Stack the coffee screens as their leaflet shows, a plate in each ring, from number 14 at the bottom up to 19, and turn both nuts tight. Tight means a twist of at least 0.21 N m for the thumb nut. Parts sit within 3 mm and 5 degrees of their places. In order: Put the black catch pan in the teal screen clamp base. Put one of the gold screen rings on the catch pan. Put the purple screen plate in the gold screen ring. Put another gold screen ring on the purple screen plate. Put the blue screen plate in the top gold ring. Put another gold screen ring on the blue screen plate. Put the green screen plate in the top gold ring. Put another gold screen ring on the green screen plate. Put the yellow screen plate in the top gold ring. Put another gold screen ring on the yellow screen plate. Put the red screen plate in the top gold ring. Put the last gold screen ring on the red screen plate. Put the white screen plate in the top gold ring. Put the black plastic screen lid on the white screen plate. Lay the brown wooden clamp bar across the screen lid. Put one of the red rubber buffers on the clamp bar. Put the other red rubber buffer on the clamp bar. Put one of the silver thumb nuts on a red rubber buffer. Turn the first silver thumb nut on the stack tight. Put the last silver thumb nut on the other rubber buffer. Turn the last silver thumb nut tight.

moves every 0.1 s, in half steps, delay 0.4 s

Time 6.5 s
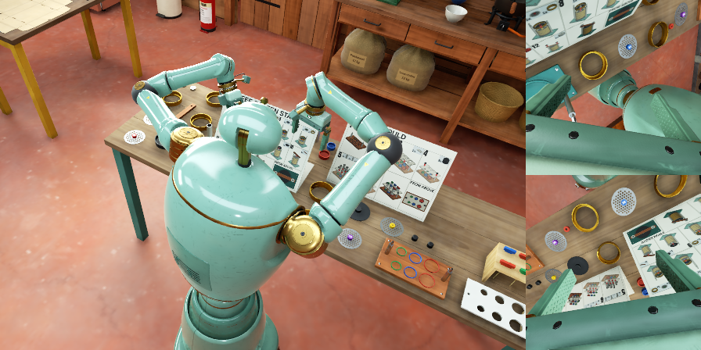C547 R557733508500600500426500567110e596684448 L497751545532587462537452421110e415724551

L518490468527518511500e556436503
L510492475525516510500e548442497
L504494482523512510500e537444491
L501494488521508509500e534450489
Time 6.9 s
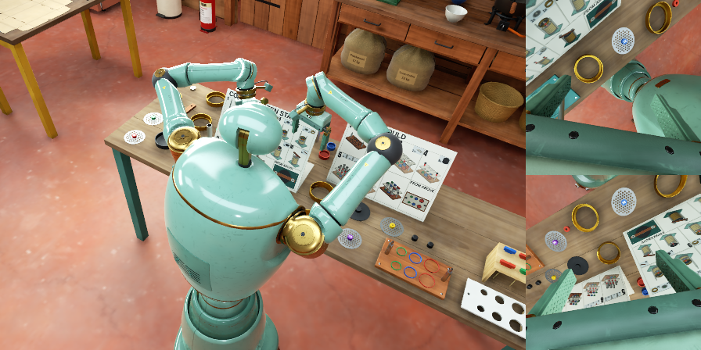C547 R557733508500600500426500567110e596684448 L509747532516594471518469407110e432714558

L499494492519506508500e526460490
L499494494515504507500
L500496497509502505500
L498498499
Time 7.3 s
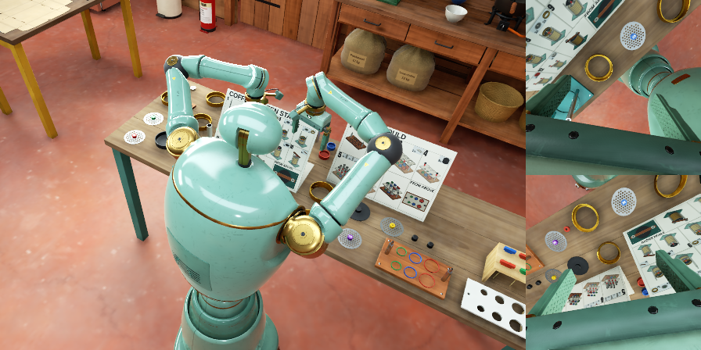C547 R557733508500600500426500567110e596684448 L512746527506599487509486401110e443701558

hold
hold
hold
hold
